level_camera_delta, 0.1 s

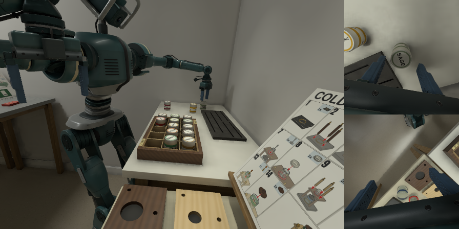R -260 84 362, -1 100 0, 65 0 76, 110. L 260 256 1195, 0 100 -1, 63 0 78, 66. Base. Camera 347, 2 32 95, 100 -5 0

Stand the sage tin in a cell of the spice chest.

L500503499500500500500
